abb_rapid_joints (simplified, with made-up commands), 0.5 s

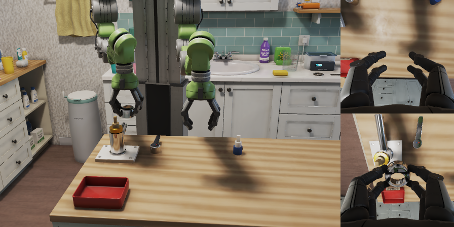R joints -34 10 72 31 120 147 53, 492 80 194, 0 0 -100, -20 98 0, 40, tips 20 -27 145, 18 29 145, -18 22 145, -18 -20 145. L joints 20 13 59 46 105 165 7, 547 367 199, 0 0 -100, -20 98 0, 49, tips 18 33 147, 18 -33 147, -18 -33 147, -18 33 147. Torso joints 791. Base. Camera 1562 591 633, -89 -29 -36, -30 95 -2
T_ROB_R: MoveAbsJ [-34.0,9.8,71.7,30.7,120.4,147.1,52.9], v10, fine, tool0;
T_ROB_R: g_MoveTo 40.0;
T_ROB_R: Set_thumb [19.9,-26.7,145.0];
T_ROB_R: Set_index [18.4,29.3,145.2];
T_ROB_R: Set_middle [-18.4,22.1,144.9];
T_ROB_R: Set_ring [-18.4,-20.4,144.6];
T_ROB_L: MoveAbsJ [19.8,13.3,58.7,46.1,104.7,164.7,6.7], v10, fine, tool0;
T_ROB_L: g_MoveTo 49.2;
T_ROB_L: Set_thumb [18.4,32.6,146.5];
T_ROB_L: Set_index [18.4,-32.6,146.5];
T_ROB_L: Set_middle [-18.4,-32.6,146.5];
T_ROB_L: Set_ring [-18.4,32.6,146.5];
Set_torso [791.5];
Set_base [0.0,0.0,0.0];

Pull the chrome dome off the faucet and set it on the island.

T_ROB_R: MoveAbsJ [-40.8,28.4,44.6,31.3,132.5,130.8,71.5], v300, fine, tool0;
T_ROB_R: g_MoveTo 24.4;
T_ROB_R: Set_thumb [18.5,18.5,116.9];
T_ROB_R: Set_index [18.4,-32.0,99.2];
T_ROB_R: Set_middle [-18.4,-32.6,99.6];
T_ROB_R: Set_ring [-18.4,31.9,101.6];
T_ROB_L: MoveAbsJ [19.8,13.2,59.1,45.9,104.6,164.9,6.6], v10, fine, tool0;
T_ROB_L: g_MoveTo 49.6;
T_ROB_L: Set_thumb [18.4,32.8,146.6];
T_ROB_L: Set_index [18.4,-33.4,146.5];
T_ROB_L: Set_middle [-18.4,-33.4,146.5];
T_ROB_L: Set_ring [-18.4,33.5,146.5];
Set_base [-0.1,0.0,0.0];
